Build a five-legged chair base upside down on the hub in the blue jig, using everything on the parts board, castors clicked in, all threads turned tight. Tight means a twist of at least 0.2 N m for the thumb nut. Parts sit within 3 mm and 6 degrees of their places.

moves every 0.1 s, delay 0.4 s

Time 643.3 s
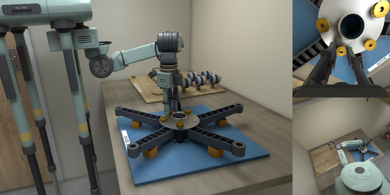C520 R520582438499600500440500420025e530534527

R501500500500551500500e499496500
R502500500500550499500e499494501
R501500500500531499500
R501500500500512500500
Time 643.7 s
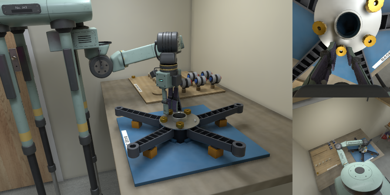C520 R520582438500600500424500435025e531535526

hold
hold
R501500500500490499510
R501500500500476499506e498491502
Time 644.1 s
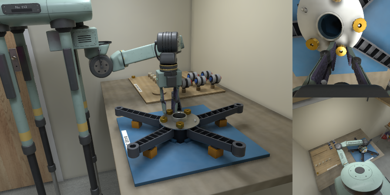C520 R520582438500600500401500485025e531535526

R501500500500464500500
R500500500500455500500e496485503
R500499500500452500500
R500499500500452500500
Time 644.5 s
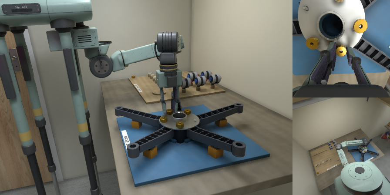C520 R520582438500600500403500475027e531535526

R500500500500451500500e495484502
R500500500500454500500
R500500500500473500500
R500500500500491500500
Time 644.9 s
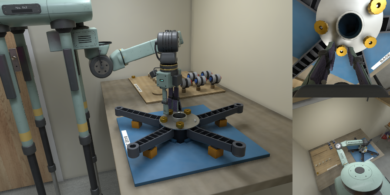C520 R520581438500600501440500420031e529529527

hold
hold
R500500500499504500484
R500500500499511500500
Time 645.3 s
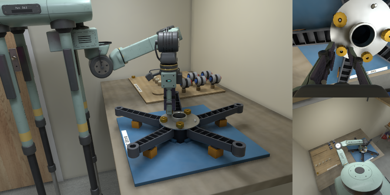C520 R520581438500600501488501401031e527524528

R500500500500529500500e503508499
R500500500501546500500
R500500500500552500500e505516497
R500501500500553500500
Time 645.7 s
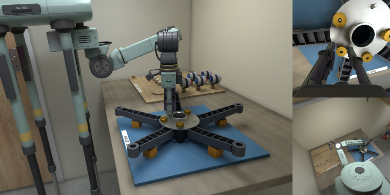C520 R520581438500600500484500401031e527524528

R500500500500555500500e504515497
R501500501500550500500
R501500500500531500500
R501501500500510499500
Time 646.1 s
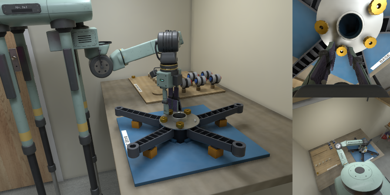C520 R520581438500600500426500433027e529529527

R501500500500502499500
hold
hold
R501500500500500499510
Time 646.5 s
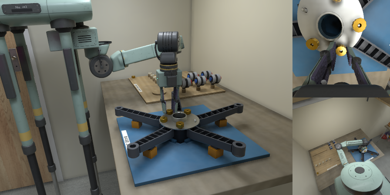C520 R520581438499600500401499485025e531535526

R501500500500500499508
hold
hold
hold
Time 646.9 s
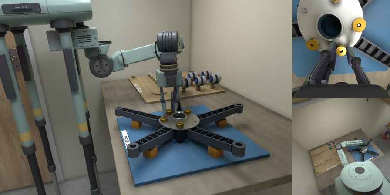C520 R520581438500600500401500485025e531536526

R500497500
R500492501
R499485504500499500500e497490503
R497481510500498500500e494483510
R494481524500495501500e487473525
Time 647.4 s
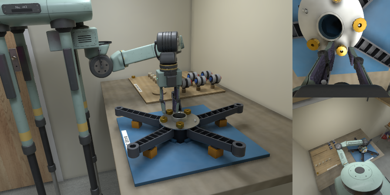C520 R520581438501600500401501485033e531535526

R491485538500492501500e483478539
R490491552500489500500e479491552
R492496561500487500500e474502560
R499498564501486501500e469508563
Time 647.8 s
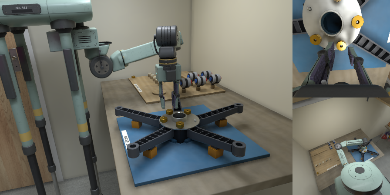C520 R520575440501600500401501484033e529531528

R506499565501485501500e459502562
R512499564501485501500e451497559
R516499566501486500500e449503553
R514501565501487500500e444499545
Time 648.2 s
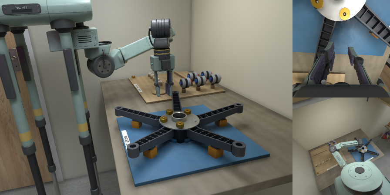C520 R516571461501600500405501469033e520526550

R510502565501486501500e440498541
R503502567501485500500e436499535
R498504567501486500500e432497529
R491505566501486500500e431503524
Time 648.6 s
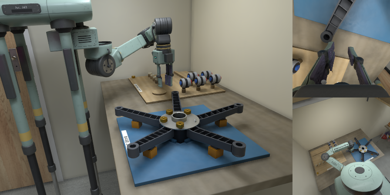C520 R520570490500600500414500448033e499527576

R485505566501486500500e428502517
R479505564501486500500e426500510
R474506562501486500500e429506504
R469507557500486500500e431509498
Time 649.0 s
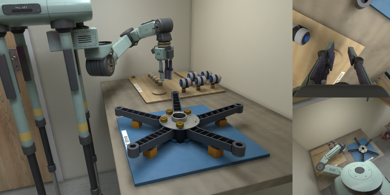C520 R522572519500600500427500431033e470527592

R463507555500486500500e428499488
R458507551501486500500e430502483
R455508549501486501500e436514482
R458509550501486501500e443504476
